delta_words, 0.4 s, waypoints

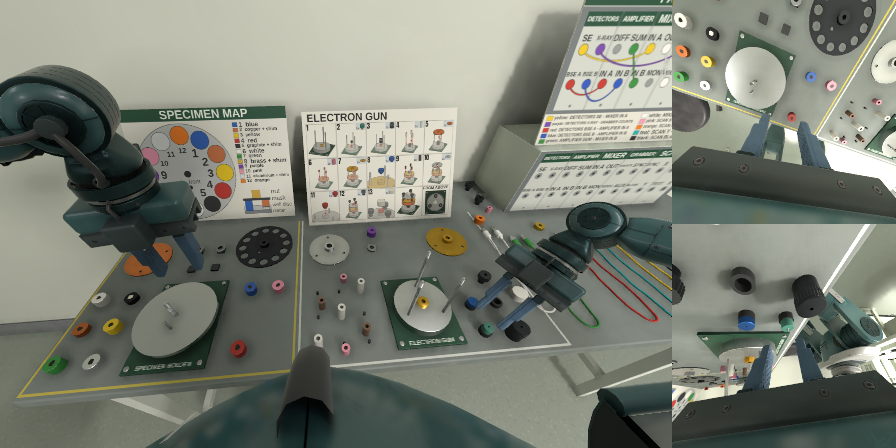R 285 409 207, -58 76 -31, 47 1 -88, 32. L -229 275 214, 0 100 0, 97 0 24, 40. Base. Camera 466, 0 68 74, 100 0 0

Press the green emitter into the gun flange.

R right 2 down 6 near 4 tipaway 0 L up 1 B500500500
